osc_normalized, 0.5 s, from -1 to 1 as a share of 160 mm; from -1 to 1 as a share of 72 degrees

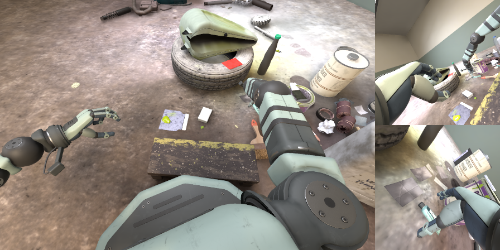R 529 -602 46, 3 -1 -100, 12 -99 1, 81, tips 13 -11 103, 20 89 104, 5 90 105, -8 34 56. L 441 83 328, 1 -73 -68, -49 59 -64, 36, tips 13 -15 105, 20 -64 105, 5 -64 105, -9 -34 56. Camera 117 -26 737, 50 -20 -84, -37 -93 0

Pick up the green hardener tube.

[-0.013, -0.016, -0.066, 0.002, 0.006, -0.016, -0.35, 0.001, 0.102, 0.004, -0.001, -0.110, 0.003, 0.000, -0.102, 0.000, 0.000, 0.000, 0.000, 0.000, 0.000, 0.000, 0.000, 0.000, 0.000, 0.10, 0.000, 0.000, 0.000, 0.000, 0.000, 0.000, 0.000, 0.000, 0.000, 0.000, 0.000, 0.000]
